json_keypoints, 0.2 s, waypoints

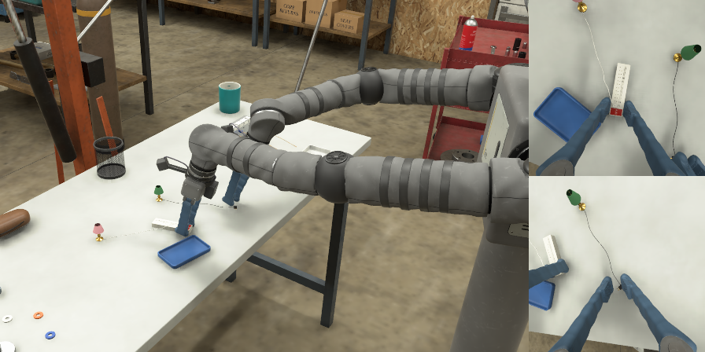R 695 -67 32, 33 8 -94, -19 -97 -15, 16. L 773 68 17, 27 0 -96, -2 -100 0, 25. Camera 327 1130 829, 20 -84 -50, -97 -25 3
{"right": {"points": [654.8, -77.2, 144.6, 698.2, -49.7, 34.7, 691.4, -84.6, 29.2]}, "left": {"points": [740.3, 68.8, 132.4, 772.6, 45.7, 17.0, 773.4, 90.9, 17.0]}}

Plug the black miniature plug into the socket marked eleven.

{"right": {"points": [664.9, -77.6, 150.7, 700.4, -57.2, 36.4, 678.9, -85.5, 30.4]}, "left": {"points": [740.2, 69.0, 131.5, 772.7, 45.5, 16.2, 773.4, 90.8, 16.1]}}
